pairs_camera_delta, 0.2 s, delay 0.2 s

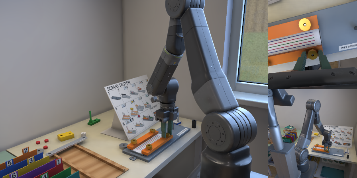R 152 205 1086, 1 97 24, 71 -18 68, 33. Base. Camera 508, -1 -97 -24

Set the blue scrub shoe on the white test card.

position x=+0 y=-18 z=-1 rotation rx=-0.1 ry=-1.9 rz=-0.5 | base forward=+0 left=+0 turn_left=+0.0
